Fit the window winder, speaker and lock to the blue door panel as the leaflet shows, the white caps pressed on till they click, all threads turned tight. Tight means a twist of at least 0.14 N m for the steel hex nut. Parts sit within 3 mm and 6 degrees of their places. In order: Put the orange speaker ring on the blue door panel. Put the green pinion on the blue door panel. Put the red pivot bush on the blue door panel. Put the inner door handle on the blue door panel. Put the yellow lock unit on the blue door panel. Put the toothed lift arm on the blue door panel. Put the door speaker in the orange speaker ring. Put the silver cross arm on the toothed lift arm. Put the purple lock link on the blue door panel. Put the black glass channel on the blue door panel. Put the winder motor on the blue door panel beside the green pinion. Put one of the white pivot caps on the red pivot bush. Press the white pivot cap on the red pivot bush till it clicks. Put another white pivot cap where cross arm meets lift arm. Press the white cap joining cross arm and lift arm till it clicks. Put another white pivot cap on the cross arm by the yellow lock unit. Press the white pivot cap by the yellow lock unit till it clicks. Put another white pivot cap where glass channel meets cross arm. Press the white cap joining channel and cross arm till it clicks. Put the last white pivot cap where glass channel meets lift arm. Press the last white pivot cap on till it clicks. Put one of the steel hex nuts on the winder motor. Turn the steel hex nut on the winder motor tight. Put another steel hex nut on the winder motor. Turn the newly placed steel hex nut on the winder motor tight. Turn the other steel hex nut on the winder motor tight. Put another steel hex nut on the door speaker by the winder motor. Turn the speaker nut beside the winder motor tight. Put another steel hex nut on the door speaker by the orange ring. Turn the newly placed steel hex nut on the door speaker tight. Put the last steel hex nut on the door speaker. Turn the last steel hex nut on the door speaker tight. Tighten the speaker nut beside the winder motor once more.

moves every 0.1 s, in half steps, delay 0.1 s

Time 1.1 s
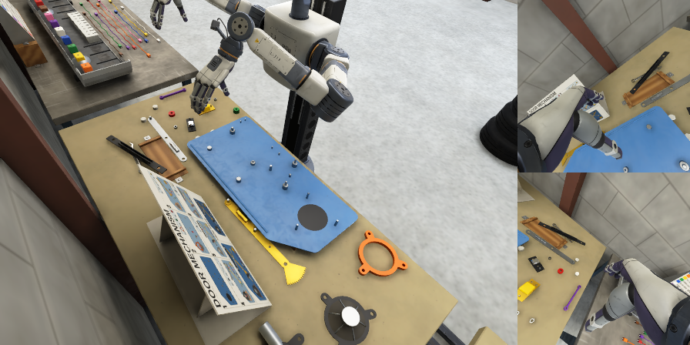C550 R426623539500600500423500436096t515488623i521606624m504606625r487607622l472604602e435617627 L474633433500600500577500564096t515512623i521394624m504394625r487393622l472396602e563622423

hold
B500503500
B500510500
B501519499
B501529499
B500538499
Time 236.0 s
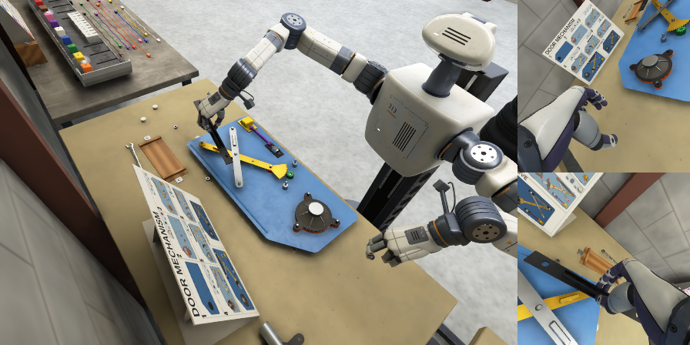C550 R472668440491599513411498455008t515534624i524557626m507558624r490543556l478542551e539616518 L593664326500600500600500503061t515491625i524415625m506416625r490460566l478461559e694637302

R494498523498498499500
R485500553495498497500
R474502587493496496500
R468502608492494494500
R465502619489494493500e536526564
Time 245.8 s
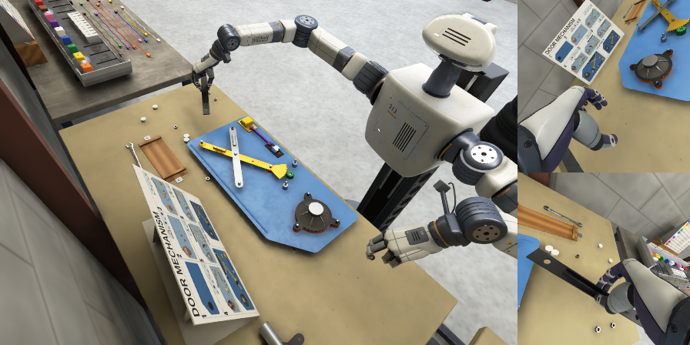C550 R464671509499600498402498478009t516534624i523558626m506558624r490543556l478542551e563631551 L593664326500600500600500503061t515491625i524415625m506416625r490460566l478461559e694638302

R601498572500482500500
R599498570500482500500
R588504563499484498500
R575510555501486498500e565556522
R551518537501490498500
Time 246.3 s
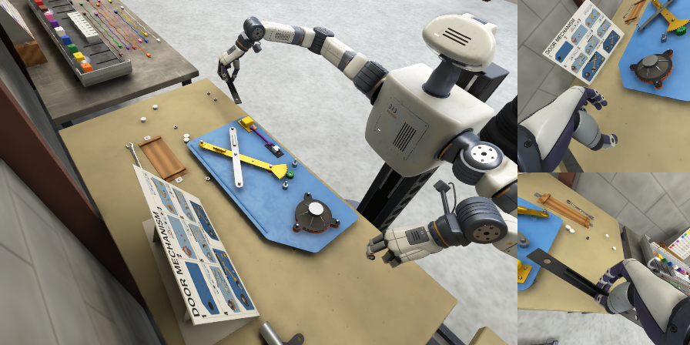C550 R487672526499600499406498465009t516534624i524558626m506558624r490543556l478542551e584647562 L594663326500600500600500503061t515491625i524415625m506416625r490460566l478461559e694638302

R532524522500494500500
R516532512
R508538506499498498500t503523491
R505542503
R502546501
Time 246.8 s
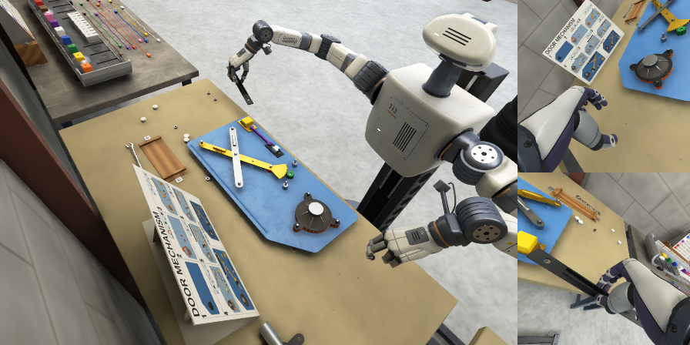C550 R491681529500600498408499462009t516534624i524558626m506558625r490543556l478542551e589651563 L594664326500600500600500503061t515491625i524415625m506416625r490460566l478461559e694637302

R500546500
R500548500e511512501
R502544499
R502538499
R500522500501500502500
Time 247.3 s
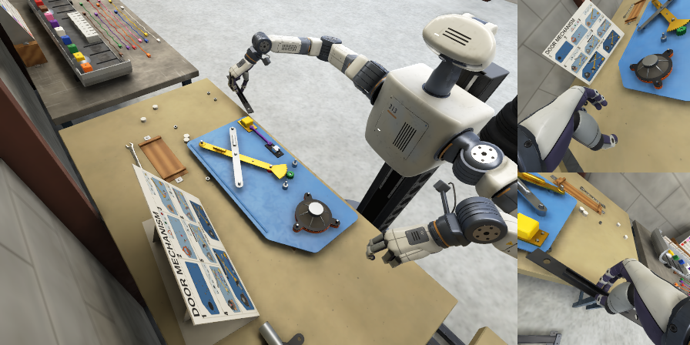C550 R491691529500600498408499462009t516534624i524558626m506558625r490543556l478542551e591653563 L593664326500600500600500503061t515491625i524415625m506416625r490460566l478461559e694638302

R500508500
hold
hold
R502498499502496499500
R501500498502494501500t502523491
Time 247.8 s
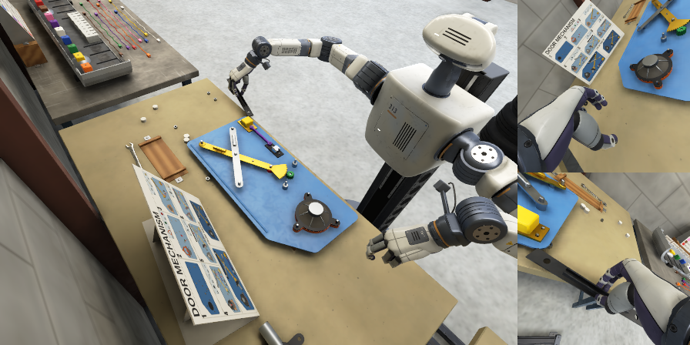C550 R491694529499600499408499461009t516534624i524558626m506558625r490543556l478542551e592653563 L593664326500600500600500503061t515491625i524415625m506416625r490460566l478461559e694638302

R501506498502494501500
R501512498502496501500
R502520499
R501520498
R505516490
